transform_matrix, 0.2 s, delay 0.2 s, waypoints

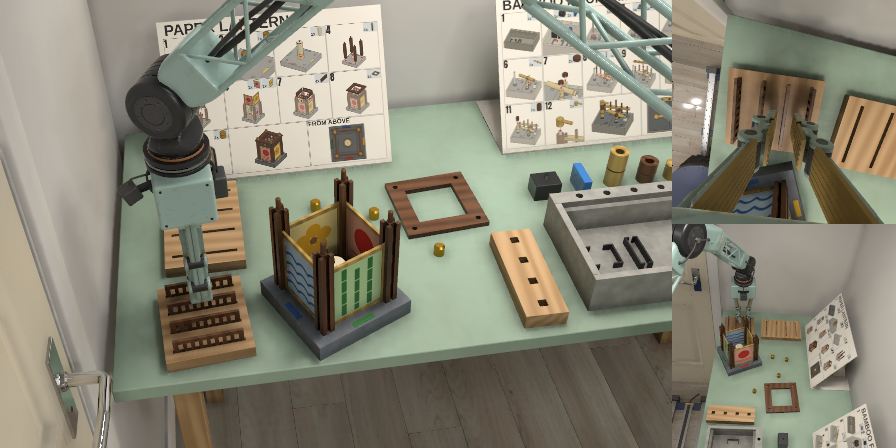R 846 -395 81, 0 0 -100, 9 -100 0, 23. Base. Camera 774 563 1019, -11 -74 -66, -99 16 -1
matrix: 0.996 0.087 -0.002 0.846 0.087 -0.996 0.003 -0.395 -0.002 -0.004 -1.000 0.081; gripper: 0.023
base: 0.000 0.000 0.000

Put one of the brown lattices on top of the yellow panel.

matrix: 0.996 0.087 0.000 0.848 0.087 -0.996 0.002 -0.395 0.000 -0.002 -1.000 0.053
